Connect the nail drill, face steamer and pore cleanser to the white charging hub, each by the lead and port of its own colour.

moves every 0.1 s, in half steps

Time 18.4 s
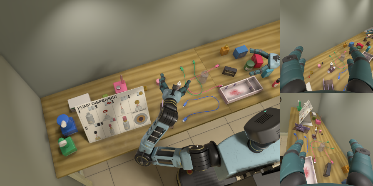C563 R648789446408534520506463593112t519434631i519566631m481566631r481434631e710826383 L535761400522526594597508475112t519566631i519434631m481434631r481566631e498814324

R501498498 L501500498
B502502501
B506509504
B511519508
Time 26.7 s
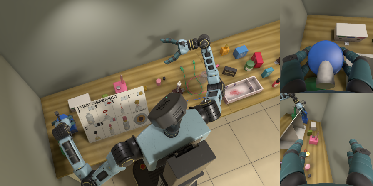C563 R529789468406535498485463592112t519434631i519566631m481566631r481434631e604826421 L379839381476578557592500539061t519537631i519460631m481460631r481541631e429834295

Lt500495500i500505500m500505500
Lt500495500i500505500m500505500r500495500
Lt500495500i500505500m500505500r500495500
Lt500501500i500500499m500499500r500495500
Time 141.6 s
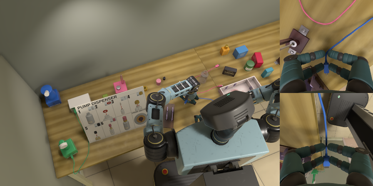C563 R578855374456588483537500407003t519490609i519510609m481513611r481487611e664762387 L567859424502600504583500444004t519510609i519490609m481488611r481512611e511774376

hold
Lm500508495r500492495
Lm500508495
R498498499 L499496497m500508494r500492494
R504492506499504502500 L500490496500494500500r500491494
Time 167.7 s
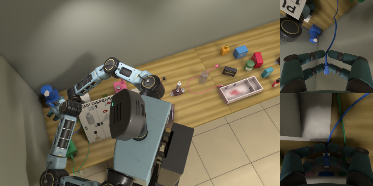C563 R399862403503599490407499464003t519490609i519510609m481513611r481487611e461768426 L385784377439572533453500412004t519510609i519490609m481489609r481511609e406764287

R496500516
R495500517
R494500519
R494500519
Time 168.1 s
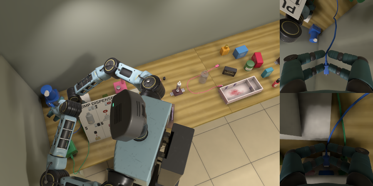C563 R399862403503599490407499464003t519490609i519510609m481513611r481487611e461768426 L385784377439572533453500412004t519510609i519490609m481489609r481511609e406764287

R495500517
hold
hold
R495500517
R494500519
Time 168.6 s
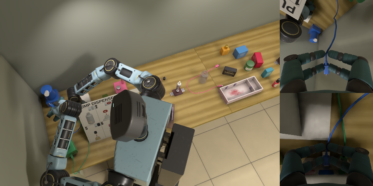C563 R399862403503599490407499464003t519490609i519510609m481513610r481487611e461768426 L385784377439572533453500412004t519510609i519490609m481489609r481511609e406764287

R493500521 L500500504
R494502524
hold
hold
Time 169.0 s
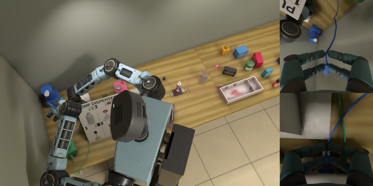C563 R399862404503599490407499464003t519490609i519510609m481513610r481487611e460768426 L385784377439572533453501412004t519510609i519490609m481489609r481511609e406764287

hold
hold
hold
hold
hold
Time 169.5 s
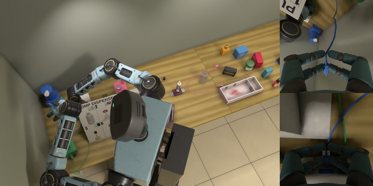C563 R399862404503599490407499464003t519490609i519510609m481513610r481487611e461768426 L385784377439572533453501412004t519510609i519490609m481489609r481511609e406764287

R499498508
R503498499
R505498493e497492501
R507498490
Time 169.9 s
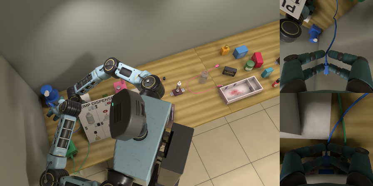C563 R399862404503599490406499465003t519490609i519510609m481513610r481487611e461768426 L385785378439572533453500412004t519510609i519490609m481489609r481511609e406764287

R507498490
R507498490
hold
hold
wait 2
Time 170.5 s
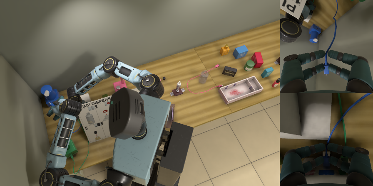C563 R399862404503599490407499464003t519490609i519510609m481513610r481487611e461767426 L385785378439572532453500412004t519510609i519490609m481489609r481511609e405764287

Rt500494500i500506500m500481477r500519477
Rt500487500i500513500m500487480r500513480
Rm500489481r500511481
Rm500490484r500509484
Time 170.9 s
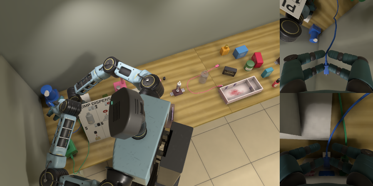C563 R399863404503599489407499464023t519480609i519519609m481514606r481487606e461767426 L385785378439572532453500412004t519510609i519490609m481489609r481511609e406764287

Rm500491487r500508487
Rm500492490r500507490
Rm500493492r500506492
Rm500494493r500504494
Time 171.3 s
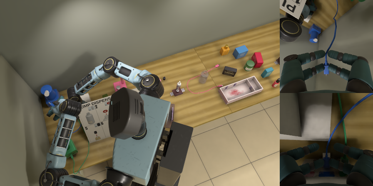C563 R399862403503599489407499464029t519477609i519523609m481512602r481488602e461767426 L385784378439572532453500412004t519510609i519490609m481489609r481511609e405764287

R502492494m500497496r500502496
R502486494m500499498r500500498 L501508503499500497500
R502474494i500499500m500500499r500499499 L499516508498502495500
R502454496498500499500m500506504r500496503 L502532516495504491500
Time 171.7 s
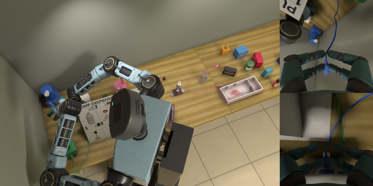C563 R400860402503599490407499464029t519477609i519522609m481512603r481487603e461766427 L385786379440573532453500412004t519510609i519490609m481489609r481511609e406764288

R501438503494498498500m500509506r500492505 L505542519494504489500
R493426521489498495500m500509506r500492506 L507540520494504489500
R487420542483498493500 L505532515495504491500
R478406556484498491500 L503520508
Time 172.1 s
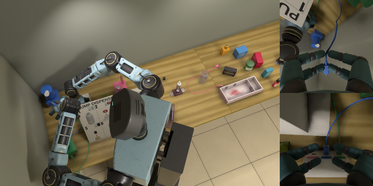C563 R398849406506599484407499464028t519477609i519522609m481521608r481479608e462762431 L385792382445578531451500413004t519510609i519490609m481489609r481511609e407766290

R479392561489496495500i500499500m500500501r500499501e502458516
R486374555497498507500t500503499i500495498m500496499r500504499e524440536
R498362547503502523500t500501500i500499500m500500501r500500501
R517358531510508543500t500504498i500494497m500495497r500506497
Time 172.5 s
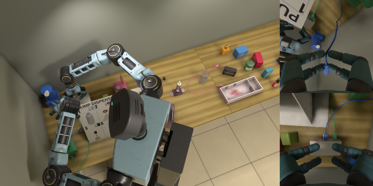C563 R395830415500598482407494463024t519479609i519519609m481520609r481480609e466754436 L385793382446578531451500413004t519510609i519490609m481489609r481511609e407766291

R534362517515512563500t500501501i500501501m500501501r500499501
R546376504516514576500
R547392496515514582500t500499501
R541412489515512582500
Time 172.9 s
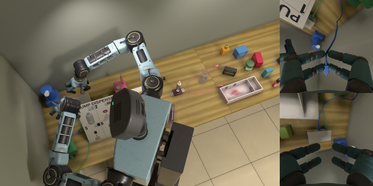C563 R401811418461592492414461468024t519480609i519520609m481520609r481480609e489745448 L386793382446578531451500413004t519510609i519490609m481489609r481511609e407766291

R533430488515508578500
R525450487512504564500
R518466488508502549500
hold
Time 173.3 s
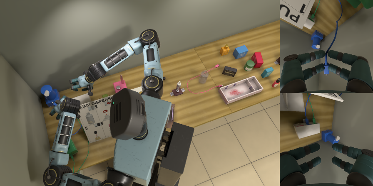C563 R404803417433574500430436467024t519480609i519520609m481520609r481480609e507746451 L386793382446578531451500413004t519510609i519490609m481489609r481511609e407767291

R505490493
hold
hold
hold
hold
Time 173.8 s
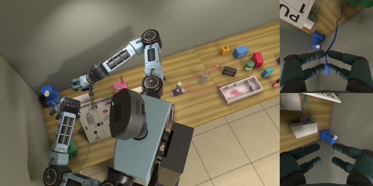C563 R404802416430572500433434467024t519480609i519520609m481520609r481480609e509747451 L386793382446578531451500413004t519510609i519490609m481489609r481511609e407767291

B501500497
B503500489
B506499476
R501500498 B508498462
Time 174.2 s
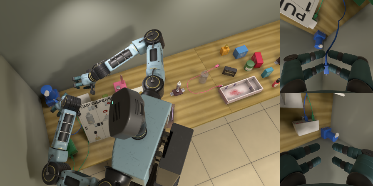C563 R407802421430572503431434470024t519480609i519520609m481520609r481480609e512747451 L387793388447578533447500415004t519510609i519490609m481489609r481511609e405766294

B511497450
B514497441
B516496433
B516496427
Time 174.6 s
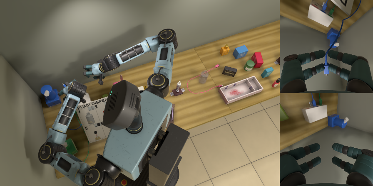C563 R422802441432572515427434483024t519480609i519520609m481520609r481480609e529747452 L396793412454578542432500426004t519510609i519490609m481489609r481511609e398766315

B517496423
B518496421
B518495422
B517495425
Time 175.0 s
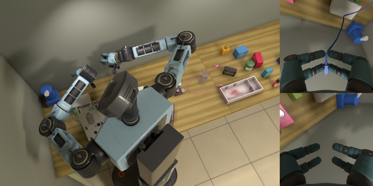C563 R445802461437572530425434500024t519480609i519520609m481520609r481480609e552747447 L413793439465578551418500443004t519510609i519490609m481489609r481511609e393766343

B516496431
B514497438
B512497448
B509498459
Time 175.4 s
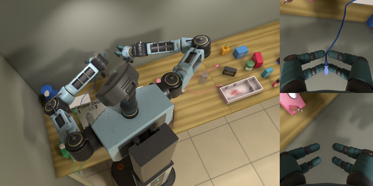C563 R465802473443572540426434513024t519480609i519520609m481520609r481480609e569747440 L430793456474578557409500458004t519510609i519490609m481489609r481511609e394766367

B506499471
Lr500478477 B503500484
hold
hold
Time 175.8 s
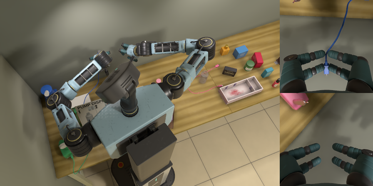C563 R470802474445572543427434516024t519480609i519520609m481520609r481480609e574747437 L435793459476578558407500462004t519510609i519490609m481489609r481511609e395767374

hold
hold
hold
hold
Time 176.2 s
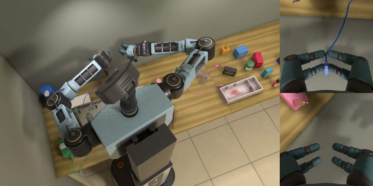C563 R470802474445572543427434516024t519480609i519520609m481520609r481480609e574747437 L434793459476578558407500462004t519510609i519490609m481489609r481511609e395766374

hold
hold
L489504491497500503500
L477512484495498507500
L453526472487498514500
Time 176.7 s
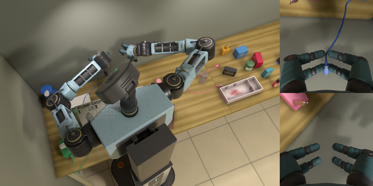C563 R470802474445572543427434516024t519480609i519520609m481520609r481480609e574747437 L433794458475579556408498462004t519510609i519490609m481489609r481511609e394767374

L431540458480496522500
L408552446473494528500
L392562437469494532500
L384568431466494534500
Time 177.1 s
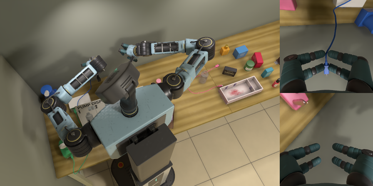C563 R470802474445572543427434516024t519480609i519520609m481520609r481480609e574747437 L418803450462581545410479461004t519510609i519490609m481489609r481511609e389767369

L381572428466492534500
L382574424465492531500
L385576423465490526500
L388578420463488521500
